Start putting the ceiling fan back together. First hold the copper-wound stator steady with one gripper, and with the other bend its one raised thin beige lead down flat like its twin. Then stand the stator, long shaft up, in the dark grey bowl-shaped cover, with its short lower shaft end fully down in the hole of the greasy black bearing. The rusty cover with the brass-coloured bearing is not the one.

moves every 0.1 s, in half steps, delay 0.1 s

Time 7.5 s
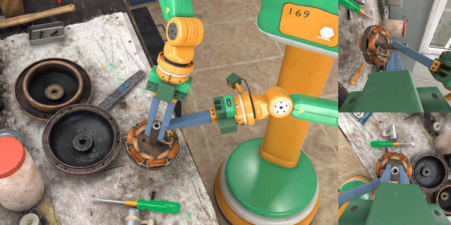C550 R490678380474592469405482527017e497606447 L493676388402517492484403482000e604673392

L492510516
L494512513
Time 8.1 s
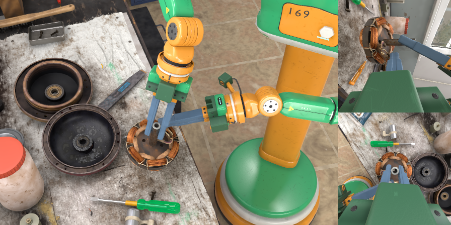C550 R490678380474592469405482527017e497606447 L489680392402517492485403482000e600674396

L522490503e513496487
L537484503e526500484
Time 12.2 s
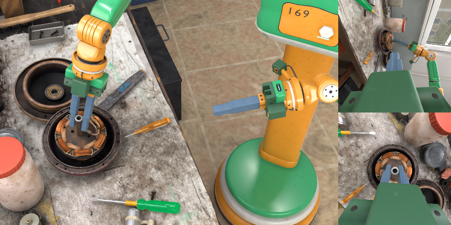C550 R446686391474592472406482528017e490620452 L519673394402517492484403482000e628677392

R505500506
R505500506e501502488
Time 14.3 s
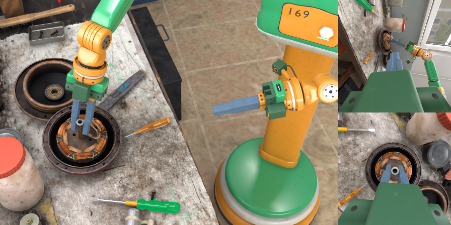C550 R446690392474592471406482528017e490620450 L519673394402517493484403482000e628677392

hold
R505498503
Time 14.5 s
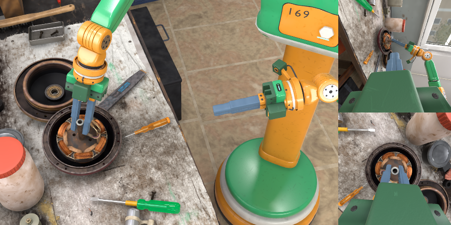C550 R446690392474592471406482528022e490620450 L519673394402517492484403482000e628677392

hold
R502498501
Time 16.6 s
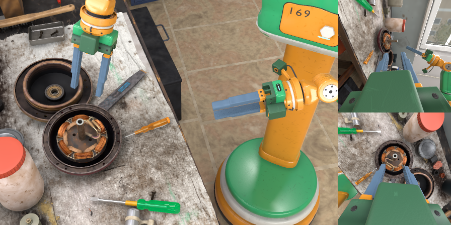C550 R453664400474592472406481527045e493608463 L519673394402517493484403482030e627677391

hold
hold
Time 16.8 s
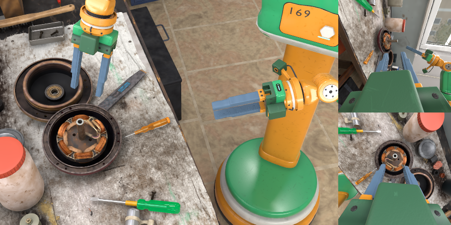C550 R453664400474592472406481527045e493608463 L519673394402517493484403482030e627677391

hold
hold
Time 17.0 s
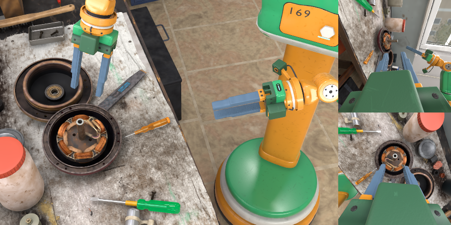C550 R453664400474592472406481527045e493608463 L519673394402517493484403482030e627677391

hold
hold
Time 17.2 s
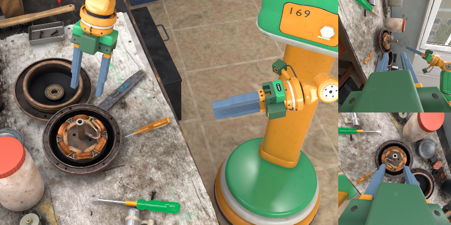C550 R453664400474592472406481527045e493608463 L519673394402517493484403482030e627677391

done
